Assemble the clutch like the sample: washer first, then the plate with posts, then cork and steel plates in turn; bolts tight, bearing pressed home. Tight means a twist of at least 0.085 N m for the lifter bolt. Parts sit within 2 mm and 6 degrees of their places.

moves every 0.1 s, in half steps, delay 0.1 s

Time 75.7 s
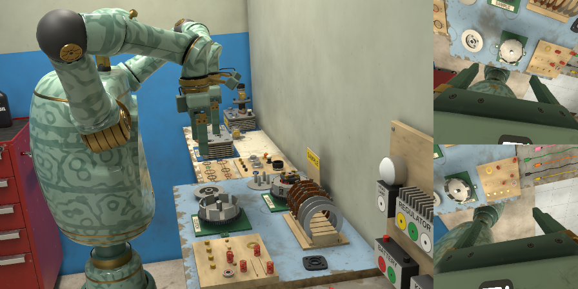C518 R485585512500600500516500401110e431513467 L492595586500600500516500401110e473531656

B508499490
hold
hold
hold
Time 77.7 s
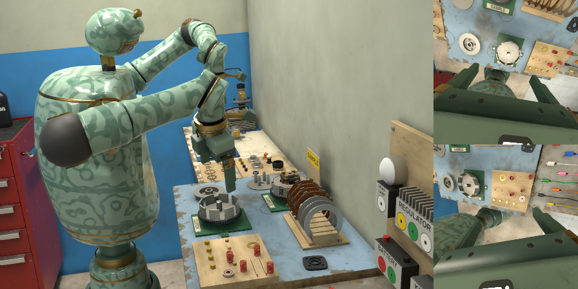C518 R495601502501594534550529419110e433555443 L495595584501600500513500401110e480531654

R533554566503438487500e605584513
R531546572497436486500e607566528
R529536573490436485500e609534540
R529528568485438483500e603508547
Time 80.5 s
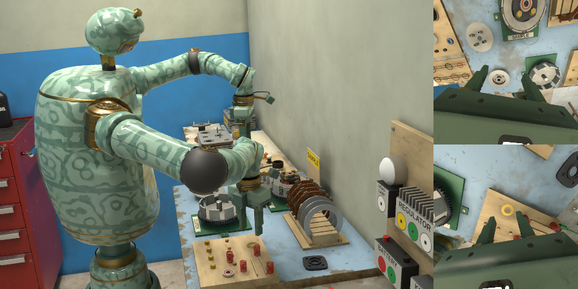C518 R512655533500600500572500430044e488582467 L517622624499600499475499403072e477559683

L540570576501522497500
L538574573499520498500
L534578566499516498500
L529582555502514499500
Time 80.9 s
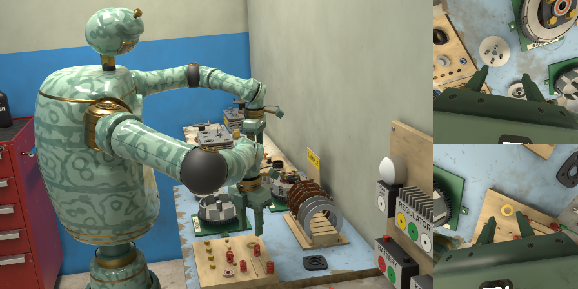C518 R513655533500600500572500430044e488582467 L527638641499600499460499408072e474572689

L520572537502510499500
L513554518501506497500
L507534505
L503520501
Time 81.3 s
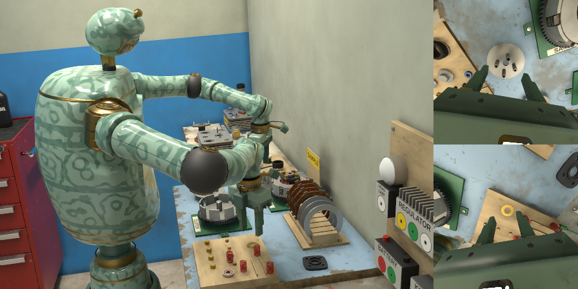C518 R513655533500600500572500430044e488582467 L531652649500600500454500411072e473582689

L499510498
hold
hold
hold
hold
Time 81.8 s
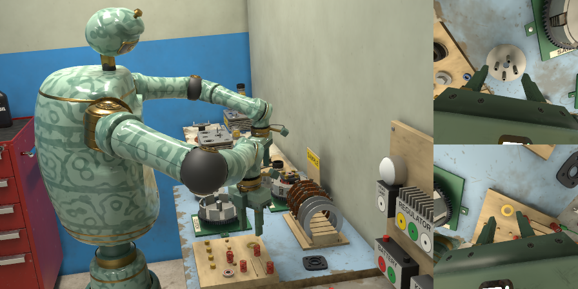C518 R513655533500600500572500430044e488582467 L531655649500600500454500411072e473584689

hold
hold
L498498501
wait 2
R501512497 L497510499
R504526494 L495524498
R502534495 L495534498
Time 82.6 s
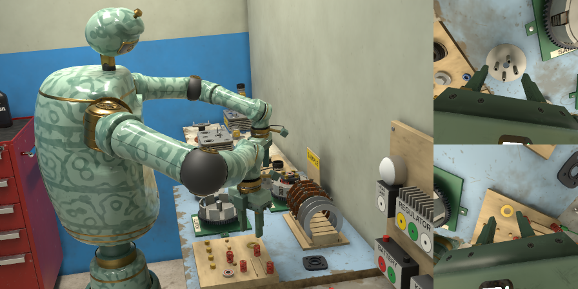C518 R513657532499600500571501430044e488583467 L530656649500600500455500411072e473584689

R499536498 L497534499
R500528500 L498526501
R500516500 L500516500
hold
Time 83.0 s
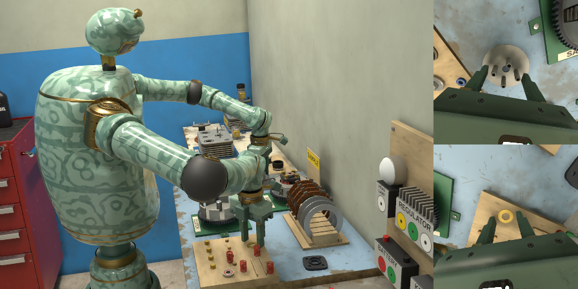C518 R513663532499600500572500430044e488587468 L530663649500600500455500411072e473588688

hold
R497500499
hold
hold
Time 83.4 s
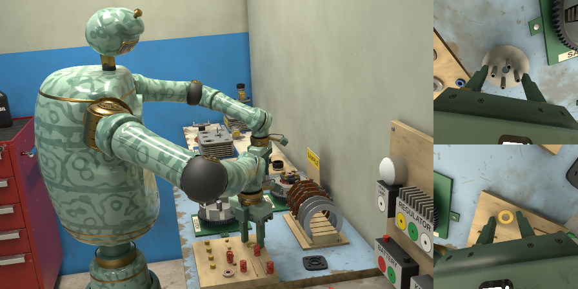C518 R513664532500600500572500430044e488587468 L530663648500600500455500411072e473589687

hold
R500500500
R500502500500502500500
R498504501
R497504499
R499504498
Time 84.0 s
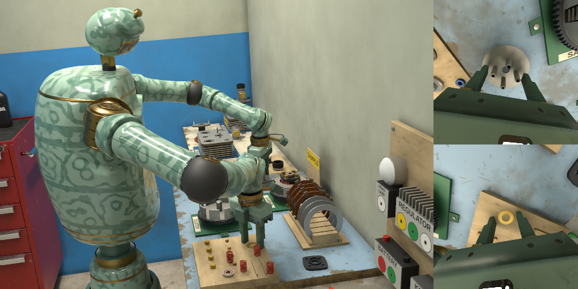C518 R513665532500600500571500430044e488587468 L530663648500600500455500411072e473589688

R500498500
hold
R500500500
hold
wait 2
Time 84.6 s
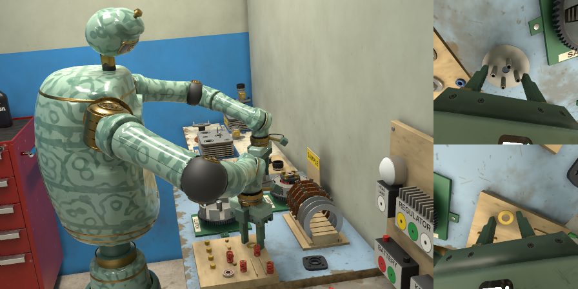C518 R513665532500600500571500430044e488587468 L530663648500600500455500411072e473589688

R497498499500500500484
hold
hold
R500500500
R500496500499500498495
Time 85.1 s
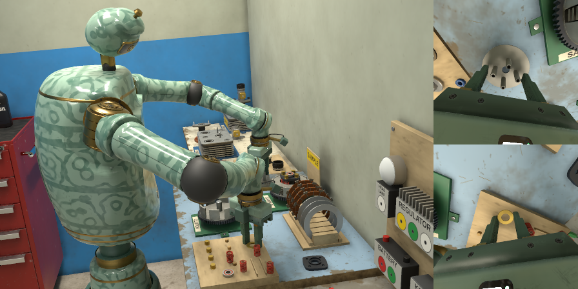C518 R513664532500600500571500430032e488587468 L530663648500600500455500411072e473589688

R498480501
R493464512
R478452542501496502500
R464450571501492502500
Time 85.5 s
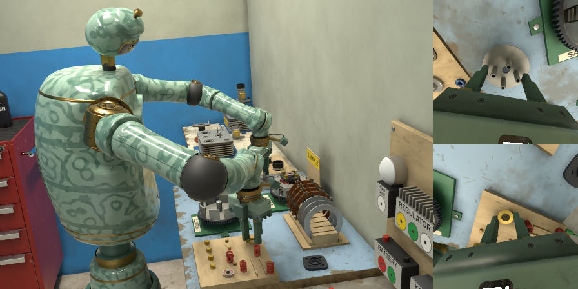C518 R512661533501600500571499430032e488586468 L530663648500600500455500411072e473589688

R456456593500492500500
R450462602500492500500
R446466604500490500500
R447472602501490502500
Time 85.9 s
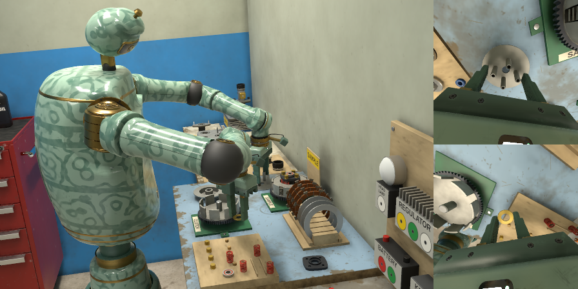C518 R504651552501600500575499434032e498582482 L530663648500600500455500411072e473589688

R453478594501492502500
R460484582501494502500
R471492559
R482502536502496499500
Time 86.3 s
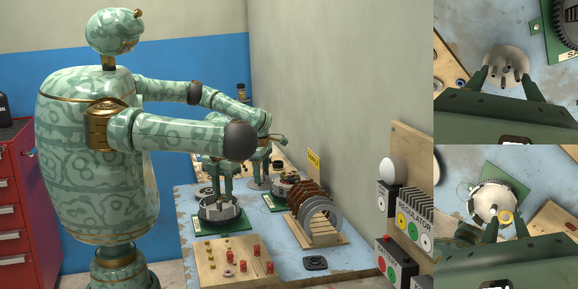C518 R495646573500600499579499439032e507579503 L530663649500600500455500411072e473589687

R490510516
R497512504
hold
hold
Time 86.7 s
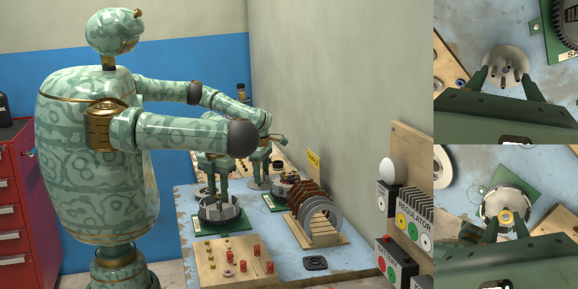C518 R493648578501600500580499440032e508580509 L530663648500600500455500411072e473589687

hold
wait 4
R498502501
R497504499
R496506497
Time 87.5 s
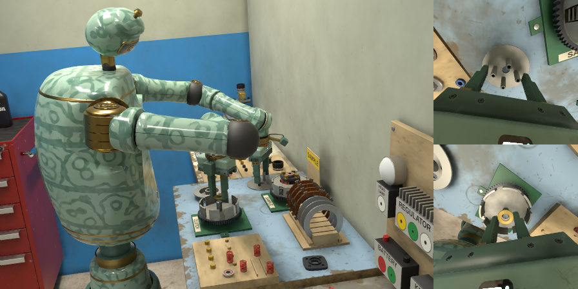C518 R493648578500600500580499440032e508581508 L530663648500600500455500411072e473589688

R496508497
R497510499497500499500
R497510499
R497510499
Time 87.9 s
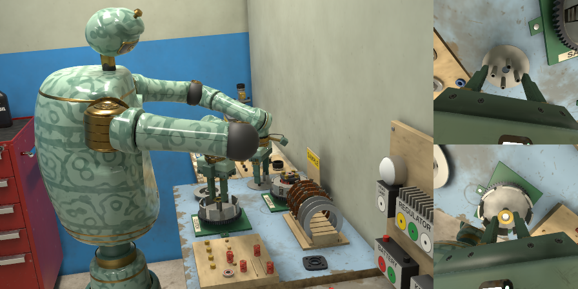C518 R492650577501600498580498440032e508582509 L530663648500600500455500411072e473589688

R499510498
R500510500
R500510500
R498510501
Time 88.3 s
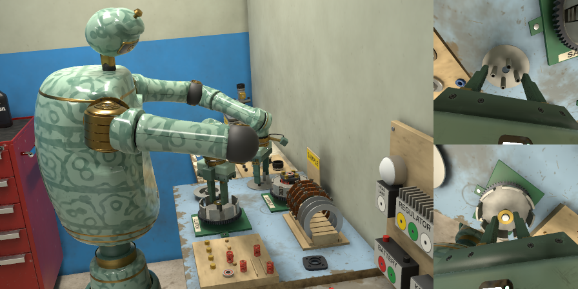C518 R492652577501600498580498440032e507583509 L530663648500600500455500411072e473589688

R500510500
R499510498
R499510498
R498510501
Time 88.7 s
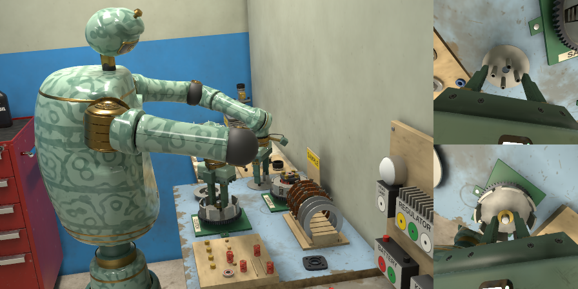C518 R492655577501600498580498440032e507585509 L530663648500600500455500411072e473589688

R498510501
R500510500
R500510500
R500510500
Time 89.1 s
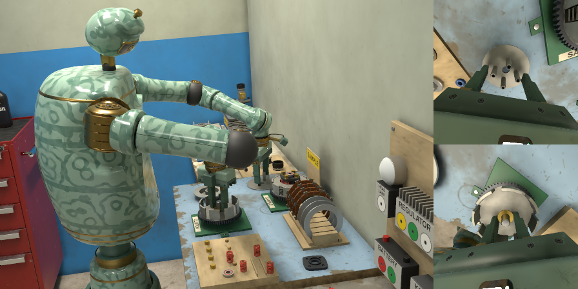C518 R492658577501600498580498440032e507587509 L530663648500600500455500411072e473589688

R500508500
R500506500
hold
R500502500500502500510
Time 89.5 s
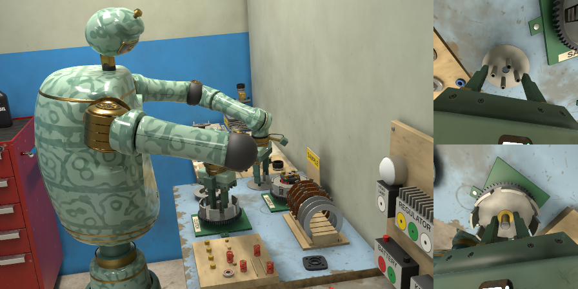C518 R492659577501600498580498440032e506588509 L530663648500600500455500411072e473589688

R500502500502502499507
hold
R497500499
hold
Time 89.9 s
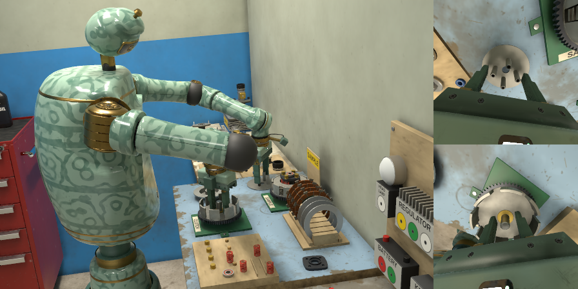C518 R492659577501600499580498439039e506588509 L530663648500600500455500411072e473589688

hold
R497484499
R497464499e504480498 L497500499500498500478
R500448500e505468497
R506442499e506460499 L500500500
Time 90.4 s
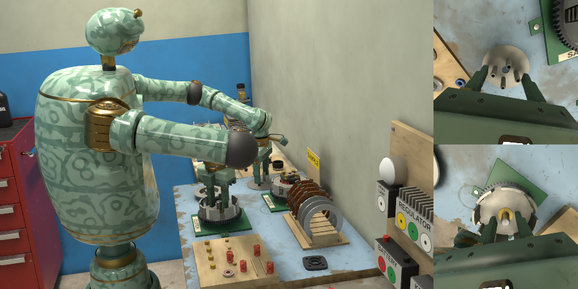C518 R492656577501600499580499439039e507586509 L530663648500600500455500411070e473589688

R534446501498510501500 L500500500
R563454505498522501477 L500498500
R590460507500532500500 L500482500
R606468506500538500500 L499464498
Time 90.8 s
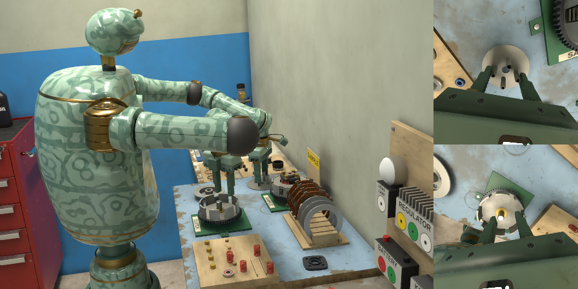C518 R499644577501600499574498433034e508577508 L530663648500600500455500411058e473589688

R610472506500540500500 L496454491
R613474507500540500500 L488452479500502500500
R614478506501540497500 L472454447500504500500
R614482506501540497500 L455460417500506500500
